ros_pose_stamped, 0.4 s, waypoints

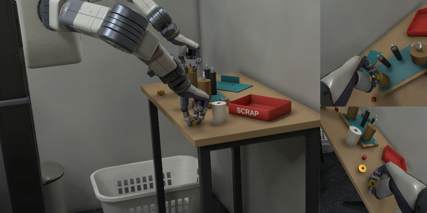R 444 -246 16, 0 2 -100, 88 47 1, 14, tips 15 31 124, 24 60 126, 6 61 125, -10 43 56, -22 42 51. L 546 105 110, -1 0 -100, -100 -1 1, 15, tips 15 -31 124, 24 -61 126, 6 -60 125, -10 -40 65, -21 -39 58. Base. Camera -4 -1795 540, 21 94 -28, 97 -24 -8
right_pose: {position: {x: 0.4436, y: -0.2456, z: 0.0164}, orientation: {x: -0.516, y: -0.856, z: -0.011, w: 0.006}}
right_gripper: {position: 0.0142}
right_thumb: {thumb_x: 0.0150, thumb_y: 0.0310, thumb_z: 0.1242}
right_index: {index_x: 0.0239, index_y: 0.0600, index_z: 0.1255}
right_middle: {middle_x: 0.0063, middle_y: 0.0606, middle_z: 0.1250}
right_ring: {ring_x: -0.0101, ring_y: 0.0432, ring_z: 0.0559}
right_little: {little_x: -0.0219, little_y: 0.0416, little_z: 0.0510}
left_pose: {position: {x: 0.5455, y: 0.1050, z: 0.1096}, orientation: {x: 0.710, y: -0.704, z: -0.003, w: 0.001}}
left_gripper: {position: 0.0146}
left_thumb: {thumb_x: 0.0151, thumb_y: -0.0311, thumb_z: 0.1242}
left_index: {index_x: 0.0237, index_y: -0.0612, index_z: 0.1256}
left_middle: {middle_x: 0.0059, middle_y: -0.0603, middle_z: 0.1251}
left_ring: {ring_x: -0.0098, ring_y: -0.0402, ring_z: 0.0647}
left_little: {little_x: -0.0212, little_y: -0.0392, little_z: 0.0584}
base: {forward: 0.0000, left: 0.0000, turn_left: 0.000}

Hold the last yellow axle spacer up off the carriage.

right_pose: {position: {x: 0.4435, y: -0.2456, z: 0.0165}, orientation: {x: -0.516, y: -0.857, z: -0.010, w: 0.006}}
right_gripper: {position: 0.0000}
right_thumb: {thumb_x: 0.0162, thumb_y: 0.0428, thumb_z: 0.1211}
right_index: {index_x: 0.0226, index_y: 0.0532, index_z: 0.1235}
right_middle: {middle_x: 0.0061, middle_y: 0.0558, middle_z: 0.1231}
right_ring: {ring_x: -0.0103, ring_y: 0.0435, ring_z: 0.0557}
right_little: {little_x: -0.0213, little_y: 0.0410, little_z: 0.0511}
left_pose: {position: {x: 0.5451, y: 0.1047, z: 0.1378}, orientation: {x: 0.710, y: -0.704, z: -0.003, w: 0.001}}
left_gripper: {position: 0.0000}
left_thumb: {thumb_x: 0.0159, thumb_y: -0.0397, thumb_z: 0.1220}
left_index: {index_x: 0.0229, index_y: -0.0553, index_z: 0.1235}
left_middle: {middle_x: 0.0064, middle_y: -0.0552, middle_z: 0.1231}
left_ring: {ring_x: -0.0098, ring_y: -0.0402, ring_z: 0.0605}
left_little: {little_x: -0.0201, little_y: -0.0402, little_z: 0.0545}
base: {forward: -0.0001, left: 0.0000, turn_left: 0.000}
